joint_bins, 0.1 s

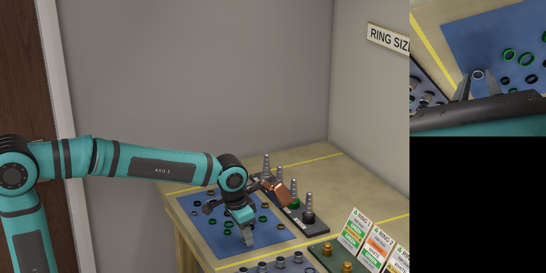R joints 2 -8 116 1 59 -5, 610 -19 20, 21 1 -98, -3 100 0, 34. Camera 71 -1310 999, 29 86 -43, 94 -33 -4

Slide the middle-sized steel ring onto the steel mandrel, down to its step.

128 128 128 128 128 128 79
